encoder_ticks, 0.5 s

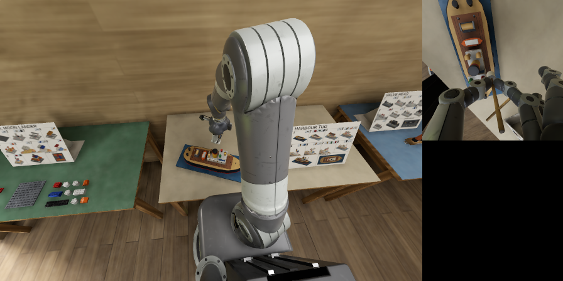R joints -24 18 -17 126 -7 38 29, 498 48 247, 8 -5 -100, 83 -55 9, 0, tips 0 -13 175, 30 95 176, 0 11 178, -30 95 176. Torso joints 888. Base. Camera 12 148 926, 57 -7 -82, -12 -99 0
1771,2251,1849,3479,1973,2485,2375,0,0,-13,175,30,95,176,0,11,178,-30,95,176,888,0,0,2048

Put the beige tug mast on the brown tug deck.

1759,2204,1750,3578,1968,2450,2594,0,0,-4,172,30,95,176,0,-3,172,-30,95,177,888,0,0,2048
